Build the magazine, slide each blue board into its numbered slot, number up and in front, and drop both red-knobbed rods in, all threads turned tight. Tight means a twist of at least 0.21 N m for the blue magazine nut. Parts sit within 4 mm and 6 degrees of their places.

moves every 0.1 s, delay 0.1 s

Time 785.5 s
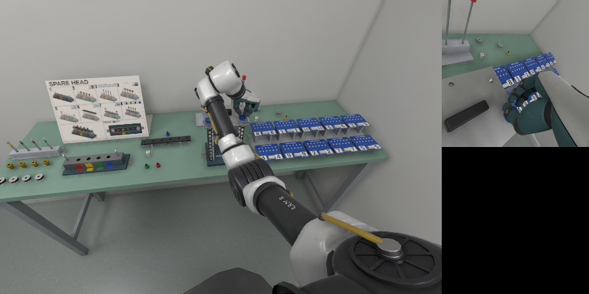C546 R524618406500600501577500564031t522528623i524572626m506574625r490541563l478540557e522602317 E472545

Rt487478500i500503500m500502500
R500500501500500500500t498499500m500499500r500500502
R499496501t503509501r500500502l500500501
R499489499t504510501
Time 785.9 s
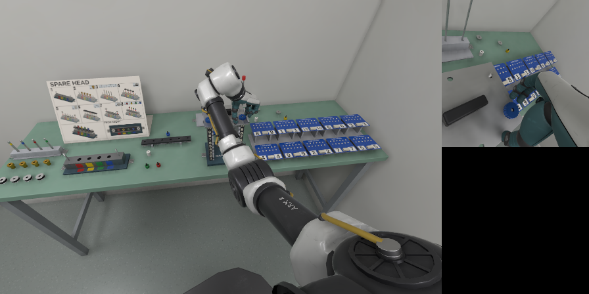C546 R524619406500600500577500564049t512512624i524575626m506576625r490541565l479540559e521602318 E472545

R499481498r500499501l500499501
R500475498500499500500t501503500
R501475497500495500500
R502480496500488500500
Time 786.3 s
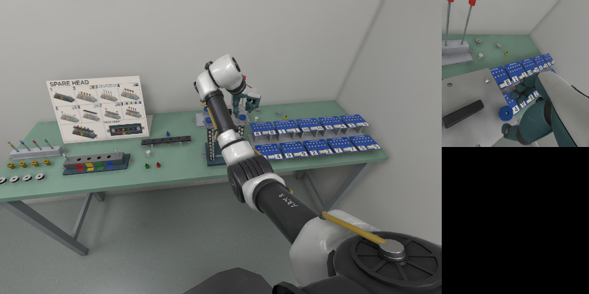C546 R524611406500600500575500566043t515518625i524575626m506576625r490540566l478539560e521599319 E472545

R503487495500482500500
R505490493500480500500
R506492492500479500500
R506492491501479500500
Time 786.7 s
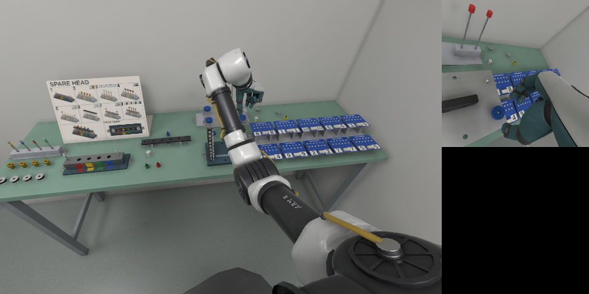C546 R526607404500600500555500583042t515518625i524575626m506576625r490540566l478539560e527603318 E472545

R506493490500479500500
R508493489500479500500
R510493488500479500500
R510494487500479500500
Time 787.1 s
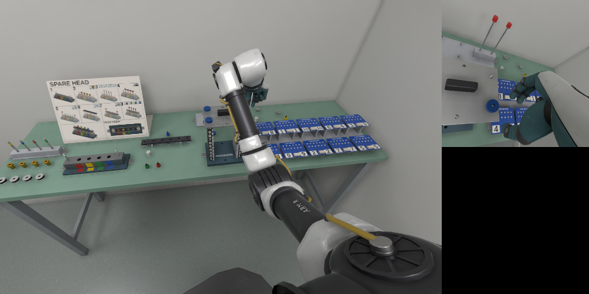C546 R529605400500600500529500596042t515518625i524575626m506576625r490540566l478539560e537607316 E472545

R511495486500480500500
R512495485500480501500
R514495483500480501500
R515496482500479500500
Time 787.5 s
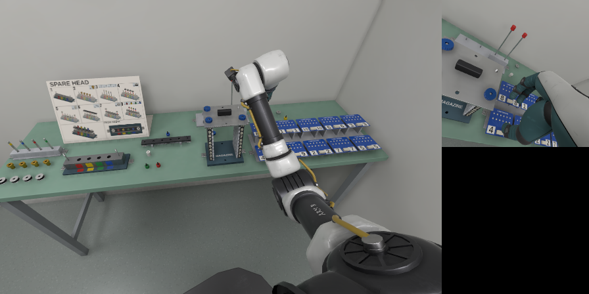C546 R534604395500600500501500600042t515518625i524575626m506576625r490540566l478539560e554608314 E472545

R514496482500482500500
R511497485500486501500
R506497490500491501500
hold
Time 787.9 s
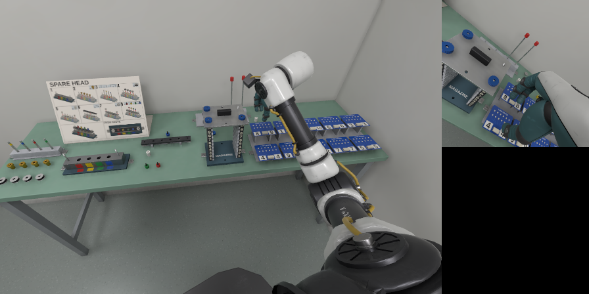C546 R539603390500600500481500598042t515518625i524575626m506576625r490540566l478539560e573604310 E472545

R499498498
hold
hold
hold
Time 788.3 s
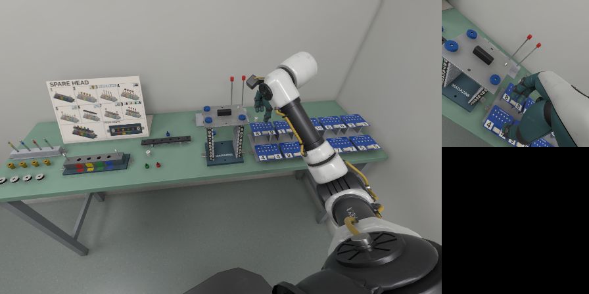C546 R539603389500600500480500598042t515518625i524575626m506576625r490540566l478539560e574604310 E472545

B500498502
B499494506
B499489512
B499485517
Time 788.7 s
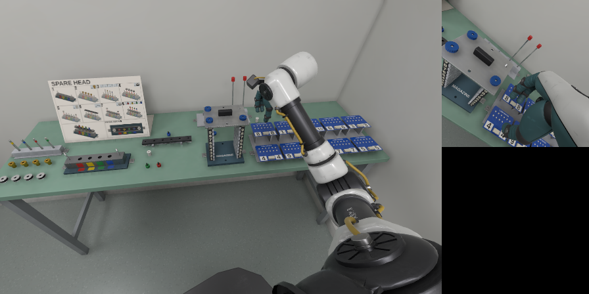C545 R539603390500600500480500598042t515518625i524575626m506576625r490540566l478539560e576604310 E472545

B498481521
B498477525
B498472530
B498469534
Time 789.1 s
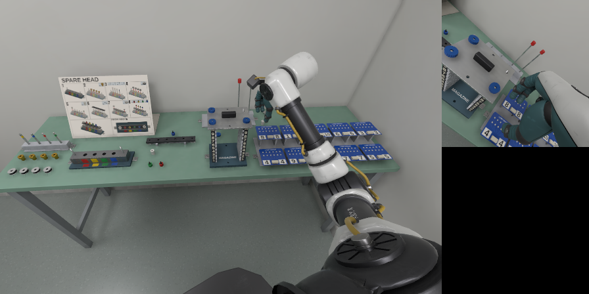C545 R539603390500600500480500598042t515518625i524575626m506576625r490540566l478539560e575604310 E472545

B497465538
B497462541
B498459544
B498457547
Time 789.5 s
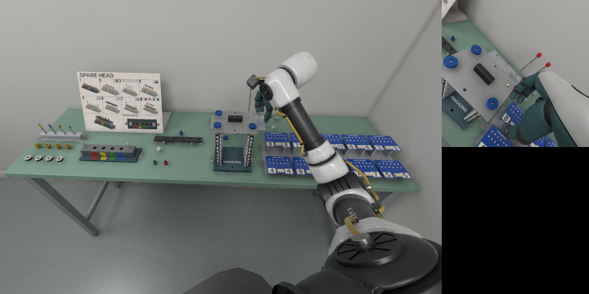C545 R539603390500600500480500598042t515518625i524575626m506576625r490540566l478539560e575604310 E472545

B497454550
B497453552
B497450554
B498450555
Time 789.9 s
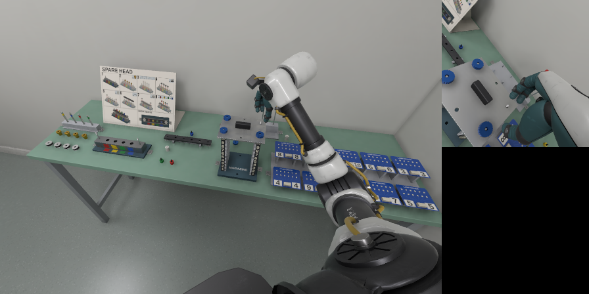C545 R539603390500600500480500598042t515518625i524575626m506576625r490540566l478539560e574604310 E472545

B497449556
B497449556
B497448556
B498449556
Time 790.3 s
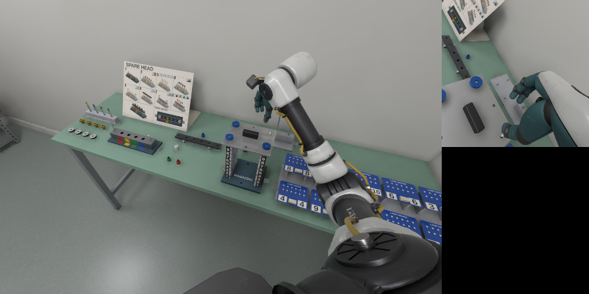C545 R539603389500600500480500598042t515518625i524575626m506576625r490540566l478539560e574604310 E472545

B498449556
B497450554
B497453551
B497455550
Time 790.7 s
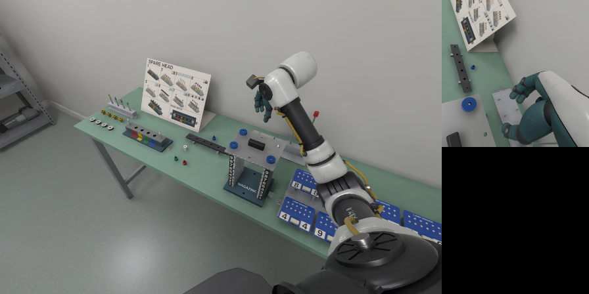C546 R539603389500600500480500598042t515518625i524575626m506576625r490540566l478539560e574604310 E472545

B498457547
B498460544
B498463541
B497466537
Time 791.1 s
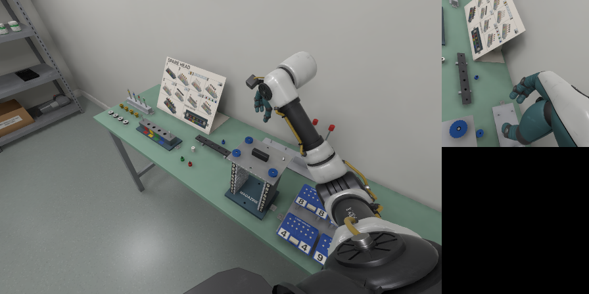C546 R539603389500600500480500598042t515518625i524575626m506576625r490540566l478539560e573604309 E472545

B497468534
B498472530
B498477526
B498481521
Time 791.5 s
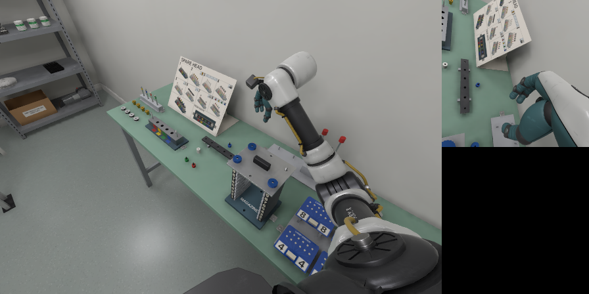C546 R538603389500600500480500598042t515518625i524575626m506576625r490540566l478539560e573604309 E472545

B499485516
B499489511
B500494507
hold
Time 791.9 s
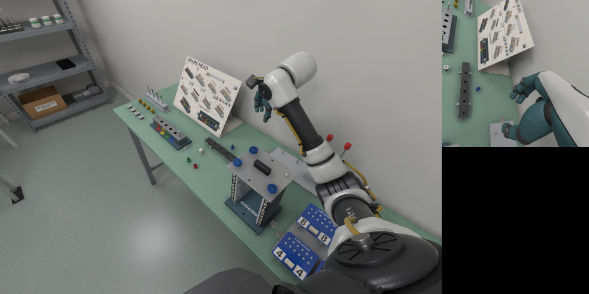C546 R538603389500600500480500598042t515518625i524575626m506576625r490540566l478539560e573604309 E472545

hold
hold
hold
hold
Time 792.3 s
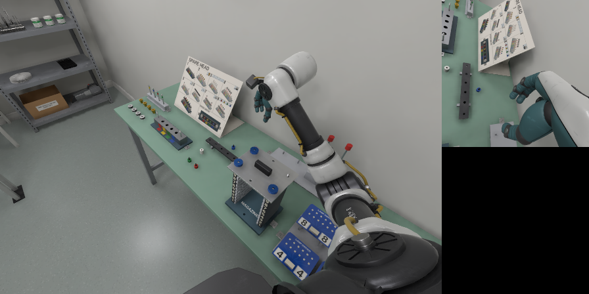C546 R539603389500600500480500598042t515518625i524575626m506576625r490540566l478539560e574604310 E472545

R502503499500498500500
R504509499500495500500
R510518499500491500500
R516525501500487500500
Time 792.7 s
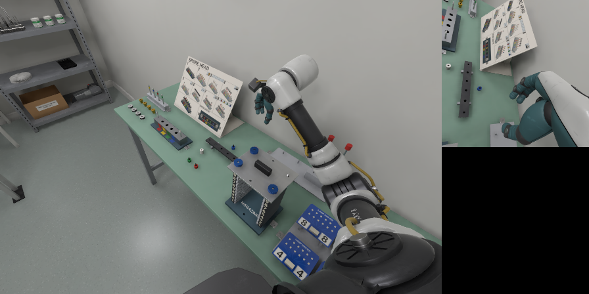C546 R541607389500600500474500596042t515518625i524575626m506576625r490540566l478539560e580602307 E472545

R520530503500483500500
R522530504501481501500
R521529504501480501500
R519528503500480500500
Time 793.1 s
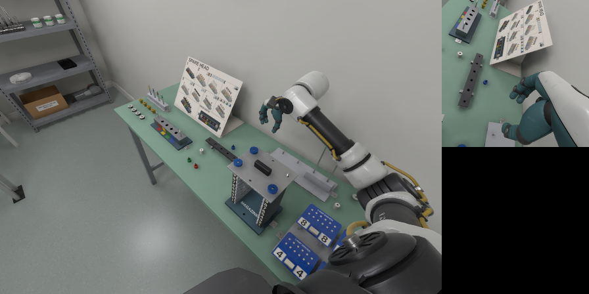C546 R549620391500600500450500587042t515518625i524575626m506576625r490540566l478539560e595593301 E472545

R516529501500481500500
R514530498500481500500
R511534493500480500500
R508535489501480500500
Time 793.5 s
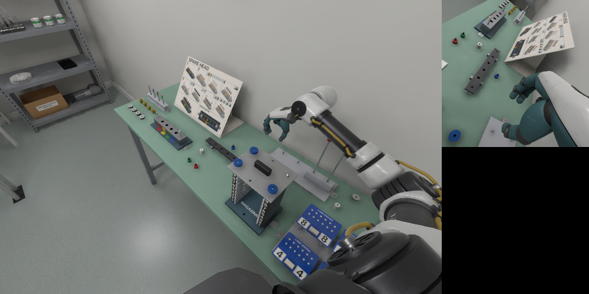C546 R555632391500600499429500570042t515518625i524575626m506576625r490540566l478539560e597592299 E472545

R505538484501480500500
R503540481500481500500
R499544477500481500500
R496545475500481500500
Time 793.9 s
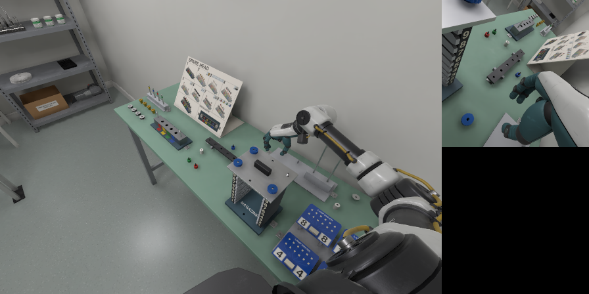C546 R557649384499600500413500549042t515518625i524575626m506576625r490540566l478539560e596596296 E472545

R495541475500483500500
R495535478500486500500
R496525483500490500500
R497515489500493500500
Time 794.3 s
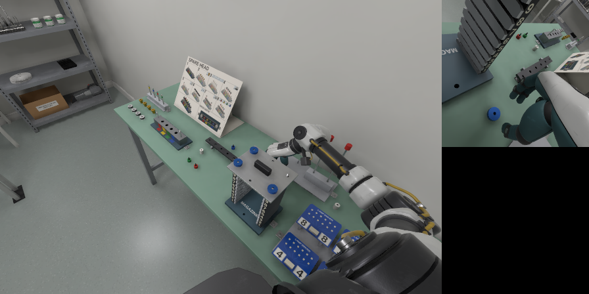C546 R555664376499600500405499531042t515518625i524575626m506576625r490540566l478539560e593603293 E472545

R498506494
hold
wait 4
R499498500
hold
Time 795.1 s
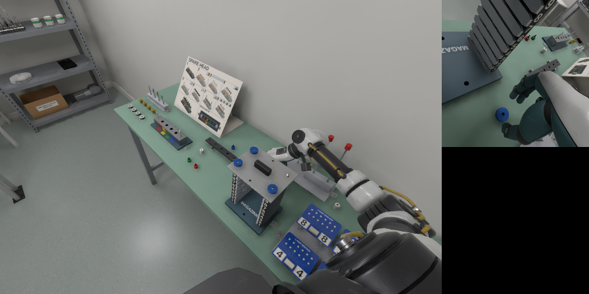C546 R555666374499600500404499528042t515518625i524575626m506576625r490540566l478539560e593604293 E472545

R499498500
hold
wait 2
R499503499
R499509499
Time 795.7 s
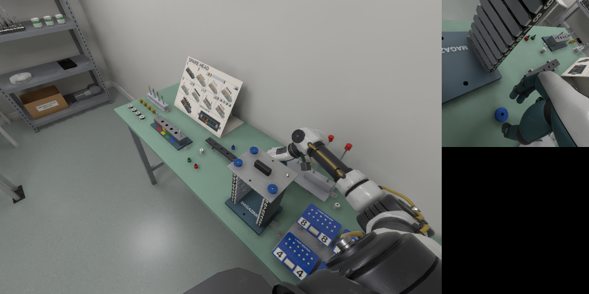C546 R555666375499600500404499528042t515518625i524575626m506576625r490540566l478539560e592604293 E472545

R498517499500500499500
R498520499
R498518499
R499514499
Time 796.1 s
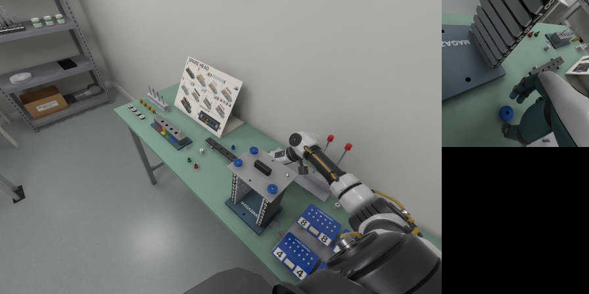C546 R555673374500600499404500528042t515518625i524575626m506576625r490540566l478539560e587609293 E472545

R499507499
hold
hold
hold
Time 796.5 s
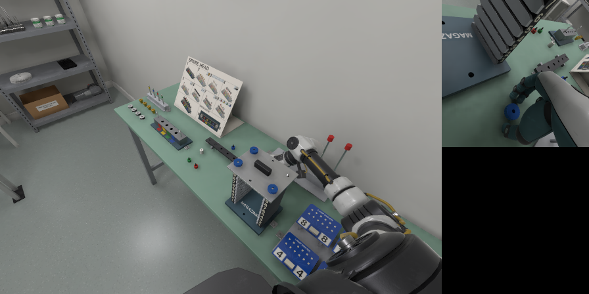C546 R554676374500600500404500528042t515518624i524575626m506576625r490540566l478539560e586610293 E472545

hold
Rt500505500i500494500m500496500
hold
Ri500494500m500496500
Rt500505500i500494500m500496500
Rt500505500i500494500m500496500
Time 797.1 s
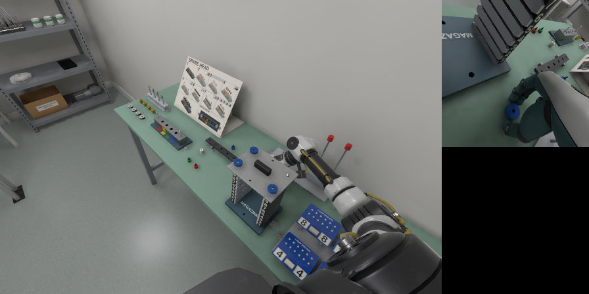C545 R554676374500600499404500528032t515522625i524568626m506571625r490540566l478539560e586610293 E472545

Rt500505500i500494500m500496501
Rt500506500i500494500m500496501
Rt500506500i500494500m500495500
Rt500501499i500499499m500494499
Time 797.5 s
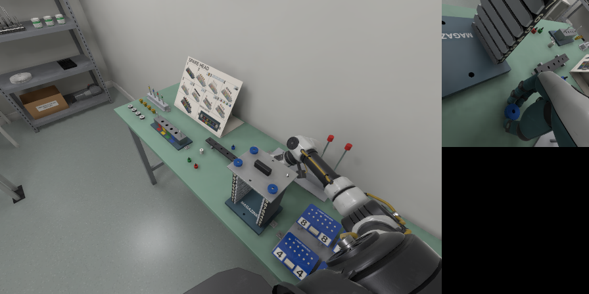C545 R554676374500600500404500528023t514526625i524563626m506566626r490540566l478539560e586610294 E472545

Rm500494499
Rt501506499i499495499m500499500
Rt501513498i499493499m500498499r500500499l501500499
Rt501516497i499492499m500497499r500500497l501500497
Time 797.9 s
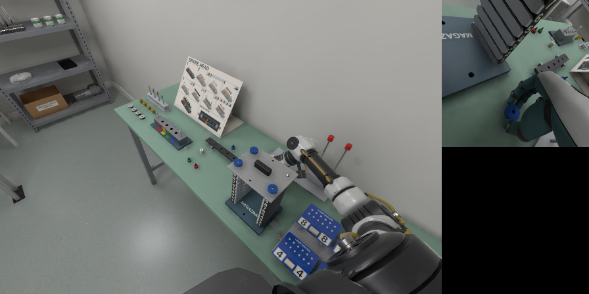C546 R555676374500600500404500528022t514526625i524562626m506564626r490540566l479539559e586610293 E472545

Rt501516496i498492498m500495498
R500496499t502516496i498491497m500494497r500500497
R500491500t503517496i498490497m499493497r500500497l501501497
R499481501
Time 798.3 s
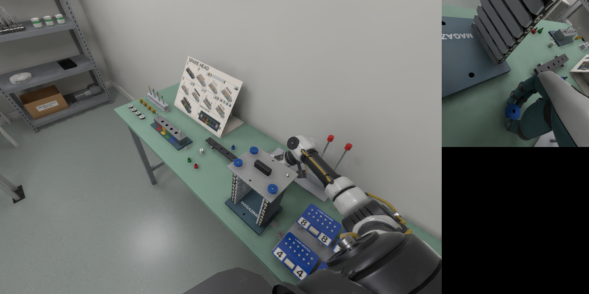C546 R555675374500600500404500528020t514527625i524562626m506564625r490540562l479539556e587609293 E472545

R498469501t503517495r500500497
R497461505500498500500r500500497l500500498
R494458514500496500500
R489456524500494500500
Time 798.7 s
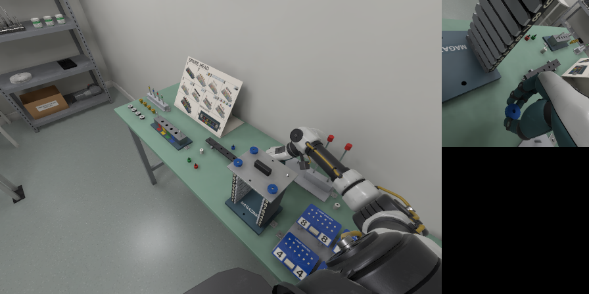C545 R554662377500600500403500526020t515528625i525562626m505564625r491540559l479540553e590604296 E472545

R487455530500493500500t501516495r499501498l500501498
R486457529500494500500
R485461526
R487470520
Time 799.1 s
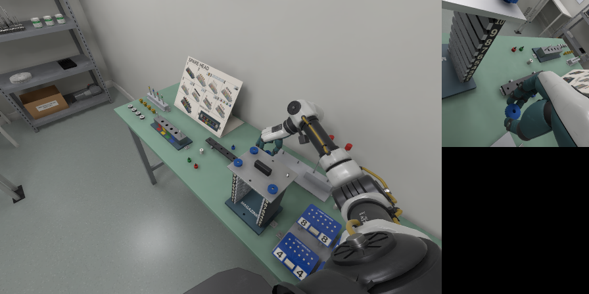C546 R549646388500600500402500518020t514528624i524562626m505564625r490541557l479541551e580602308 E472545

R491479514500499500500r500502499l500501499
R495487507
R498494501501499499500
hold
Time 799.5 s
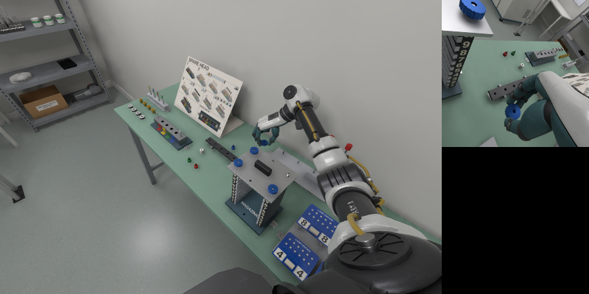C546 R546640393500600500401500517020t514528624i524562626m505564625r490543556l478542551e574600313 E472545

R500498498
hold
hold
hold
B499502497
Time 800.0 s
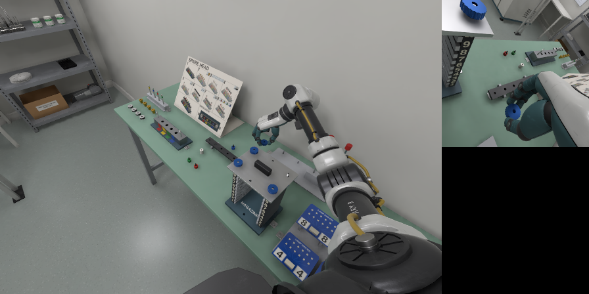C546 R546640393501600500401501517020t514528624i524562626m505564625r490543556l478542551e574600313 E472545

B494507487
B487515472
B481523457
B477529445
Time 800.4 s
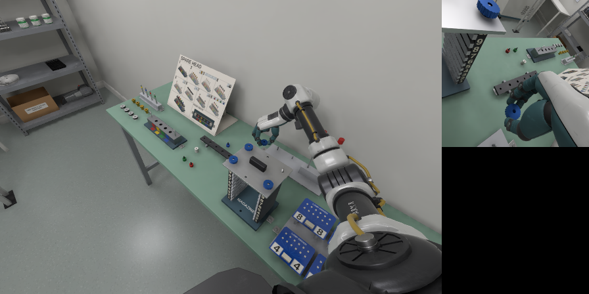C546 R546641391500600500401501517020t514528624i524562626m505564625r490543556l478542551e574600310 E472545

B472535434
B470538429
B469540425
B470540426
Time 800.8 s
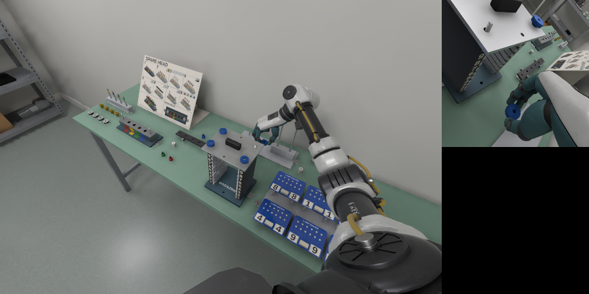C545 R546640393501600500401501517020t514528624i524561626m505564625r490543556l478542551e574600313 E472545

B471538430
R499500501 B473534436
Rt502516496i498489496m501493497 B477528446
B483522459
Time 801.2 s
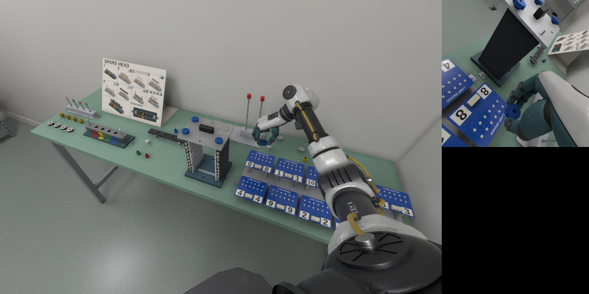C545 R546640393500600501401500517020t514528624i525561626m506564625r490543556l478542551e574600314 E472545

B488515472
B495506487
hold
hold
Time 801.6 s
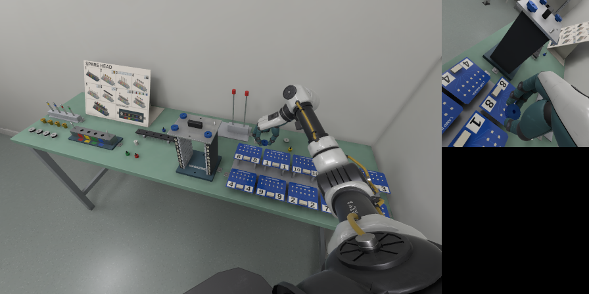C545 R547640394500600500401500517020t514527625i525560626m507563625r490543556l478542551e574600314 E472545

hold
R499497497500500500500
R498496496
hold
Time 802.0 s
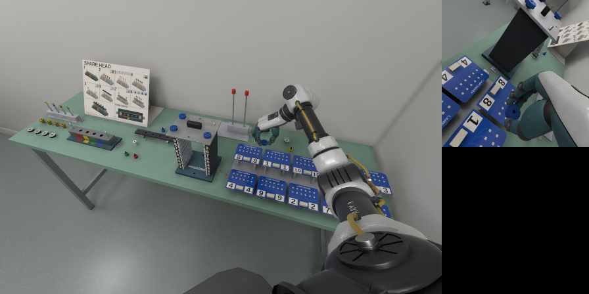C546 R546640393500600500401500517020t514527625i525560626m507563625r490543556l478542551e574600312 E472545

hold
hold
R495495500
R488489500500499500500
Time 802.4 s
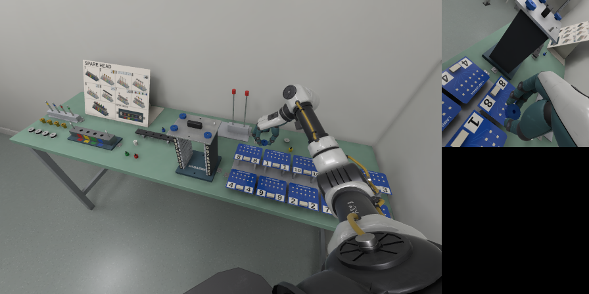C546 R546640393500600500401500517020t514527625i525560626m507563625r490543556l478542551e574600313 E472545

R477479500500498500500
R468472501500497500500
R460465503500496500500
R456462504500495500500t503517496i497491497
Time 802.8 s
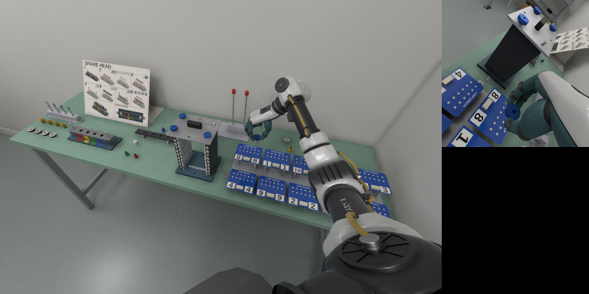C546 R534631394500600500401500513020t514527625i525560626m507563625r490543556l478542551e566600317 E472545

R453461504500495500500
R453462504500496500500
R452463505500496500500
R452466505501495500500
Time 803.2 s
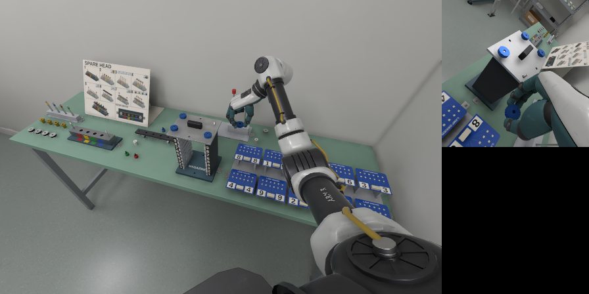C546 R516616396500600500400500507020t514527625i524561626m507563625r490543556l478542551e549595324 E472545

R453472504501493500500
R458482503500492500500
R468495502500493500500
R480506500500494500500
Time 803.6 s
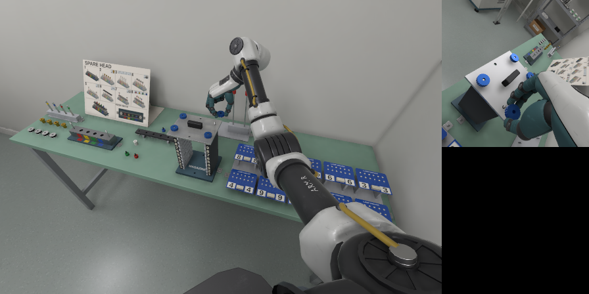C546 R500609398500600500400500497020t514527625i524561626m507563625r490543556l478542551e533587328 E472545

R491512499
R497513499
R500508498501500500500
hold
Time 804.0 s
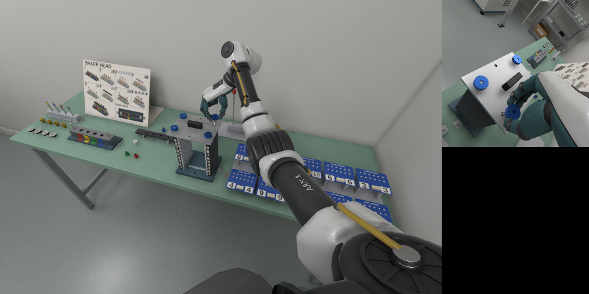C546 R497614398500600500400500494020t514527625i524561626m507563625r490543556l478542551e531587328 E472545

R499498498
hold
Rt503518495m499495498
hold
